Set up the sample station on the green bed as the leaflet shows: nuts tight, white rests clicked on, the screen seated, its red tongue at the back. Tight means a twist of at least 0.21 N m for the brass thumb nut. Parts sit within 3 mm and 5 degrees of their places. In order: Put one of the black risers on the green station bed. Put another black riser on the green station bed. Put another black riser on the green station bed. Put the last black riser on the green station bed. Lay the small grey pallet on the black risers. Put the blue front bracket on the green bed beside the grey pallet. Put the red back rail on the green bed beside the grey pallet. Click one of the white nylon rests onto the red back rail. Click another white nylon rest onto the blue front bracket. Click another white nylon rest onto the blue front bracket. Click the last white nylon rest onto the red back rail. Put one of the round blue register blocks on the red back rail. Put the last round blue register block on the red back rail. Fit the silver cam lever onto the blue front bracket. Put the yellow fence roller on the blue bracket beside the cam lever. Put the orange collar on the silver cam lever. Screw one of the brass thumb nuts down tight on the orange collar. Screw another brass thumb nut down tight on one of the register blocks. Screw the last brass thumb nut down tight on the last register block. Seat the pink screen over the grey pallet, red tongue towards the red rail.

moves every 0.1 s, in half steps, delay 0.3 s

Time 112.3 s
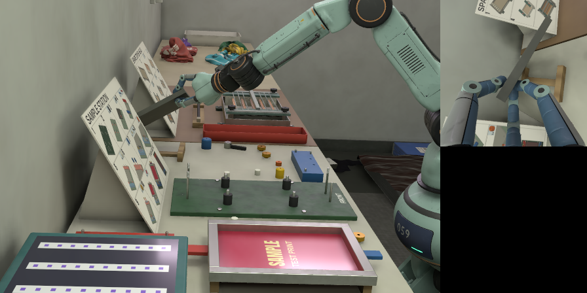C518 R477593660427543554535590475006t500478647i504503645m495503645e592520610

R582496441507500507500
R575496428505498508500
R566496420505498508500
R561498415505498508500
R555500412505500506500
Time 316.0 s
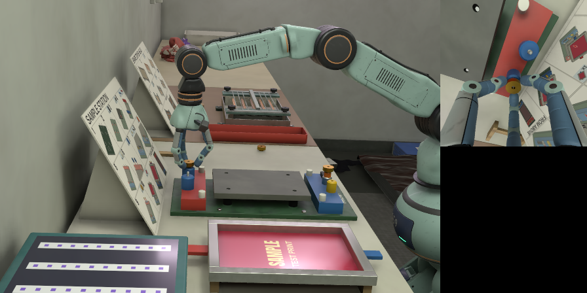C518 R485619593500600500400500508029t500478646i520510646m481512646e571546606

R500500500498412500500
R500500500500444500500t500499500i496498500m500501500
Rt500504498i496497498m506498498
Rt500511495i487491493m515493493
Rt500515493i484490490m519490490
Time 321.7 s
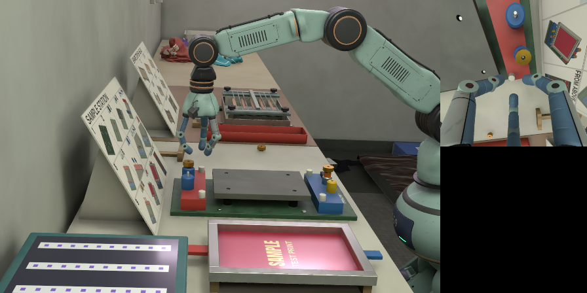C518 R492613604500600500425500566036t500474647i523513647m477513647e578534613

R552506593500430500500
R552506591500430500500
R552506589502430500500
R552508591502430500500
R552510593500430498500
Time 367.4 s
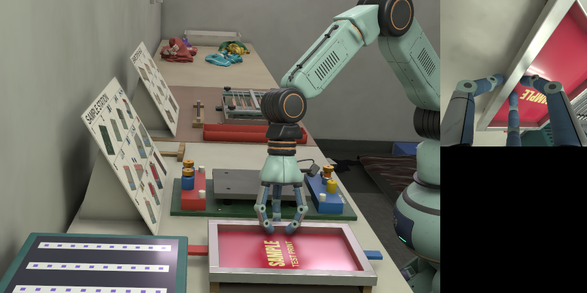C518 R536629525500597474502474403033t500470647i519511646m481511647e595524586

Ri496497500m504498500
Ri496497500m504497500
Ri496497500m504497500
Ri496498500m504497500
Ri495497500m505497500
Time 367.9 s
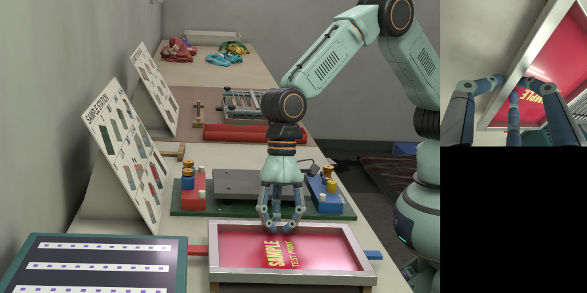C518 R536629525500597474502474403024t500470647i513508647m487508647e595524586

Ri495497500m505497500
Ri495497499m506497499
Rt500507498i493495495m508495495
Rt500517494i482489486m518489486
Rt500525488i473484476m527483475
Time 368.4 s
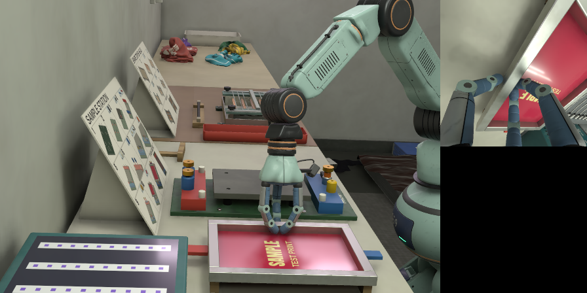C518 R536629525500597474502474403017t500470647i509505648m491505648e595524586

Rt500527487i471483474m528483474
hold
R502498500i472483475m528483475
hold
R500498500
hold
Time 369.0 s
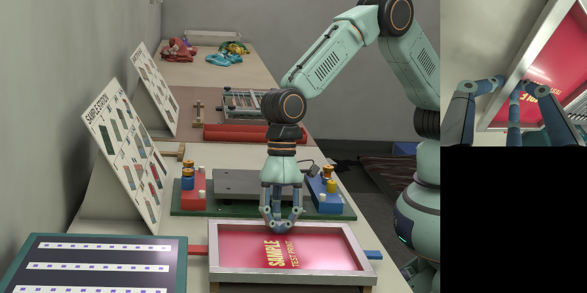C518 R536629525500597475502475403011t500473646i505504646m495504646e595524586

hold
hold
hold
R500496500
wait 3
R500496502492500499500
R500494504486500500500
R500486504484500500500
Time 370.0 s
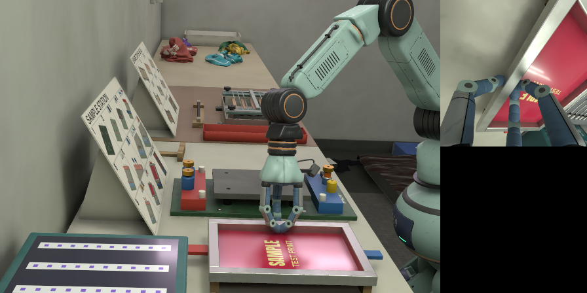C518 R536629525500597475502475403011t500474646i505504646m495504646e595524586

R498474504484500500500
R500464514488500499500m528481474
R497456528
R496456555
R493462581
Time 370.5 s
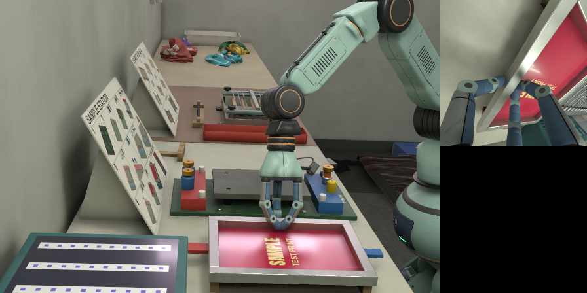C518 R536627526501594465502465406011t500475645i505506646m495506646e596522589

R492470593
R492476597
R492482597
R490484598
R492484595
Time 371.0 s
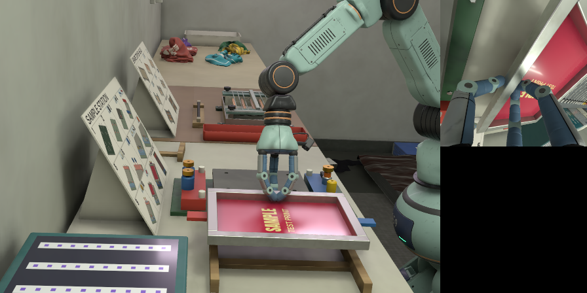C518 R535617542501593463502463407011t500475645i505506646m495506646e601515599

R492484597
R492486597
R490486598
R490488598
R492488597
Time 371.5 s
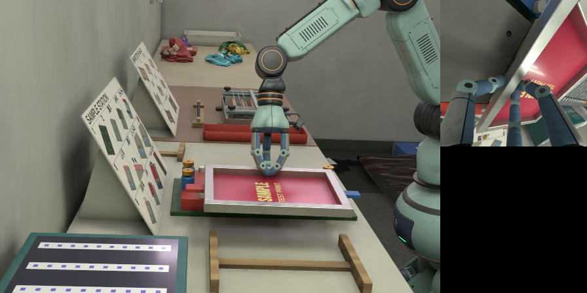C518 R533613569501593463502463407011t500475645i505506646m495506646e605510609

R492488597
R492490595
R493494583
R495498565
R498508536
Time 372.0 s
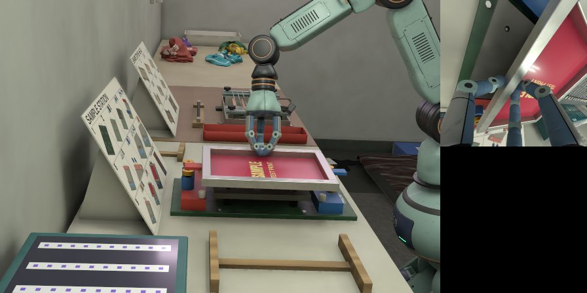C518 R531610595501593464502464407011t500475645i505506646m495506646e606509617

R499516512
R500512500498500498500
hold
hold
hold
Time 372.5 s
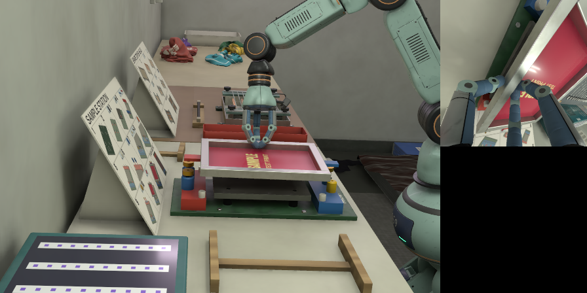C518 R530611610501593464502464407011t500475645i505506646m495506646e604511621

R500498500496500500500
hold
hold
hold
hold
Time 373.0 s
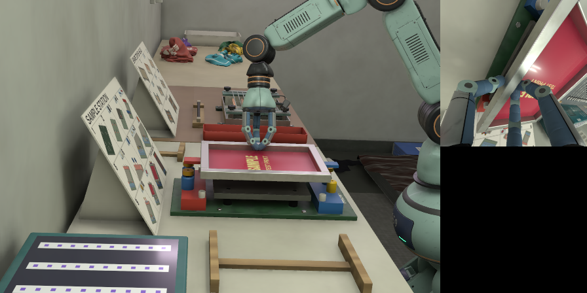C518 R530612609501593463502463407011t500475645i505506646m495506646e603511621

hold
hold
R500498500
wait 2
R500500500
R498504502494500501500
R496508502
R496508504494500499500
R498508502
R500510502
R500510500
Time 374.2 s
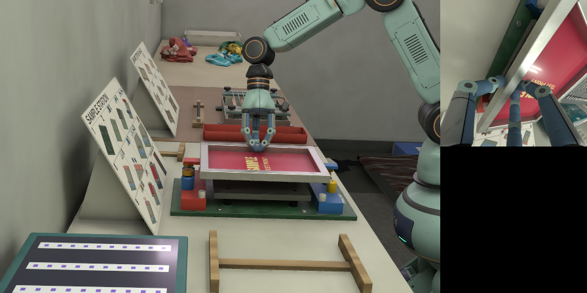C518 R529613610501592462502462408011t500475645i505506646m495506646e602512622

R500508500
R500508500
R500510500
R500510500
R500508500
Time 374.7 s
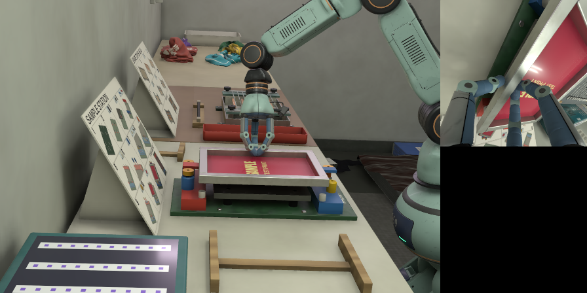C518 R529616610502592461502461408011t500475645i505506646m495506646e600513622

R502508500
R502510502
R500510502
R498508502498498500500
R498508502
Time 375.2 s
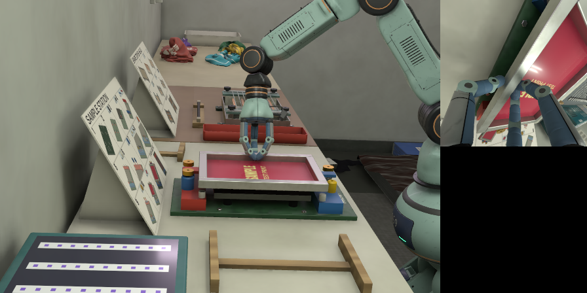C518 R529619610502592461502461408011t500475645i505506646m495506646e599514622

R500508502
R500508500
R500506500
hold
R500498500
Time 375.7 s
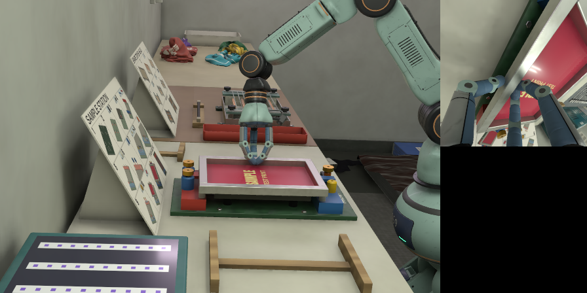C518 R529622610502592461503461408011t500475645i505506646m495506646e597515623

hold
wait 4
R500500500500500500500t500521491i475482477m525482477
Rt500513496i490491489m510491489
Rt500501500i510503498m489503498
Rt500496502i519508500m480508500
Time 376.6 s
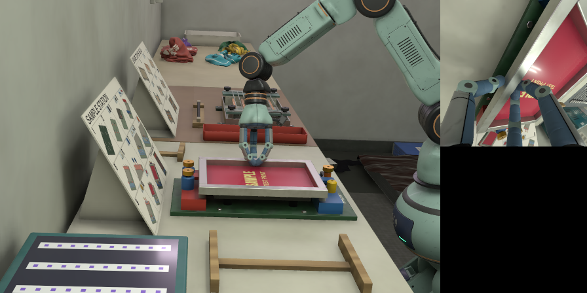C518 R529623610502592461503461408011t500475645i505506646m495506646e597515623

Ri521508501m478508501
Rt500496502i520507502m480507501
R502502500498500500500t500497501i508503501m492503501
Rt500499500i501500500m500500501
R500500500t500501499i497499500
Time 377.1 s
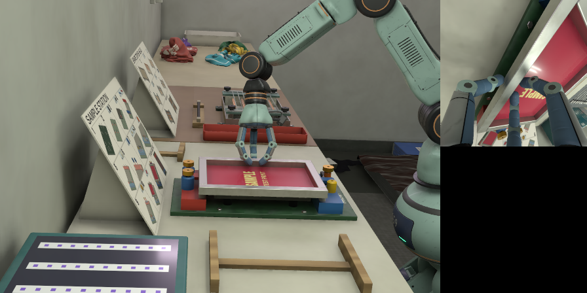C518 R528623610502592461503461408034t500472646i519512646m480512646e597515623

Rm503499500
Rt500501500
hold
hold
R500488500
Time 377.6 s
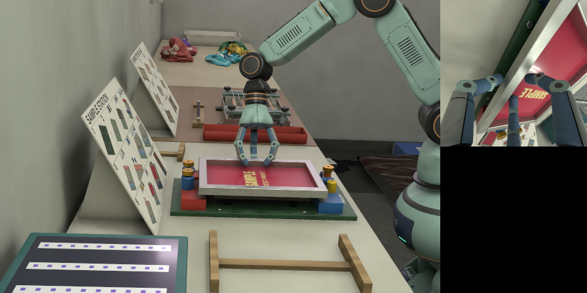C518 R529623610502592461503461408043t500471646i526515646m474515647e597515623

R500474500
R500456500
R502442500t500494500i505503500m495503500
R512428501t500486500i512507500m488507500
R526420501
R551426505
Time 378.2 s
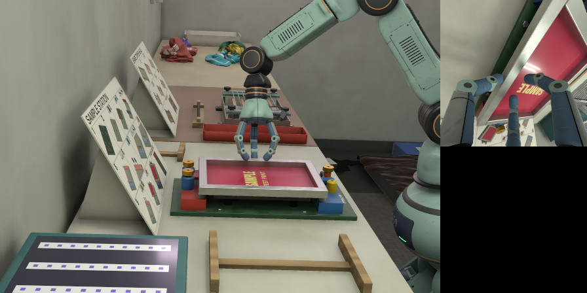C518 R529617610502592461503461408043t500471647i525515646m474515647e600514623

R569440505
R549460503
R518476500
R500490500
hold
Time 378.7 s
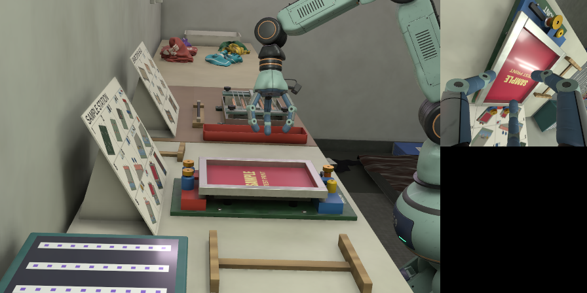C518 R539599611501592461503461408069t500457647i537521646m463521647e615505621

hold
hold
hold
hold
hold
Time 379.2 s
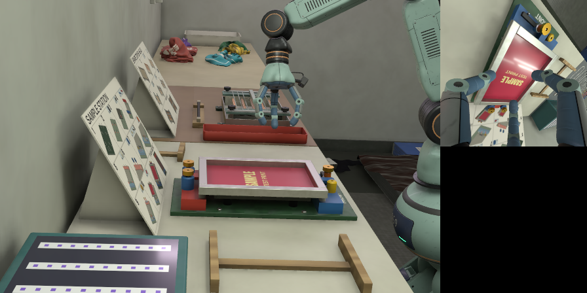C518 R541595611502592461503461408070t500457647i537522646m463521647e618504620

hold
hold
hold
hold
hold
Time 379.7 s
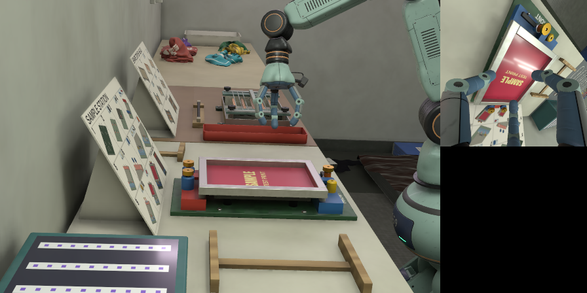C518 R541595611502592461503461408070t500457647i537522646m463521647e618504620

hold
hold
hold
hold
hold
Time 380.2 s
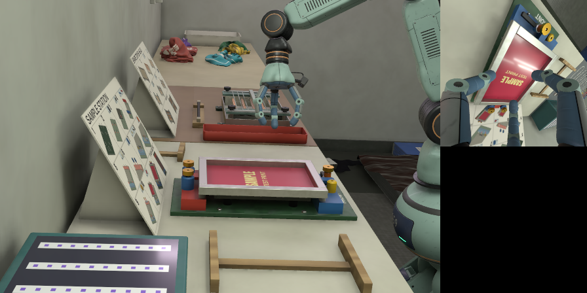C518 R541595611502592461503461408070t500457647i537522646m463521647e618504620

done
